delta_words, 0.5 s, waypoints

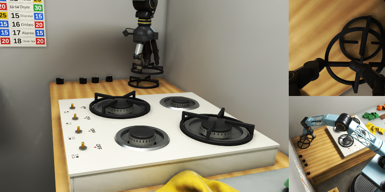R 5 245 1272, 1 100 4, 40 -4 92, 49, tips 0 -37 176, 30 105 172, 0 36 178, -30 98 175. Camera 365, 1 30 95, 100 -4 0

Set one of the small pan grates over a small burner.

R right 31 up 22 near 121 cw 1 close 15t500529490i500500500m500456482r500497501
